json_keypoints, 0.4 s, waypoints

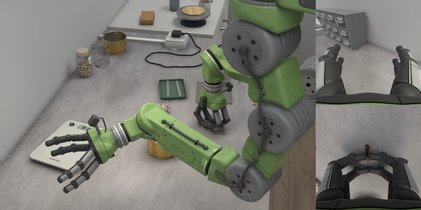R 409 -174 756, 0 0 -100, -99 16 0, 0, tips 18 -9 129, 18 7 130, -18 6 129, -18 -5 129. L 496 391 929, 49 83 -26, 86 -51 0, 126, tips 18 74 147, 18 -74 147, -18 -74 147, -18 74 147. Camera -293 977 1711, 53 -65 -54, -79 -62 -2
{"right": {"points": [408.7, -174.3, 876.4, 418.7, -175.7, 756.4, 398.8, -172.5, 756.4], "thumb": [18.4, -9.2, 129.5], "index": [18.4, 7.0, 129.6], "middle": [-18.4, 6.4, 129.4], "ring": [-18.4, -5.3, 129.5]}, "left": {"points": [437.0, 291.0, 959.8, 558.7, 354.0, 928.7, 432.6, 427.8, 928.4], "thumb": [18.4, 74.0, 146.6], "index": [18.4, -74.1, 146.5], "middle": [-18.4, -74.1, 146.5], "ring": [-18.4, 74.1, 146.5]}}

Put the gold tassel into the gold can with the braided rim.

{"right": {"points": [408.2, -174.1, 882.9, 418.1, -175.5, 762.9, 398.4, -172.3, 762.9], "thumb": [18.4, -5.4, 127.3], "index": [18.4, 0.5, 126.0], "middle": [-18.4, -0.2, 125.5], "ring": [-18.4, 2.4, 125.4]}, "left": {"points": [436.9, 291.0, 959.8, 558.5, 354.0, 928.6, 432.5, 427.8, 928.4]}}
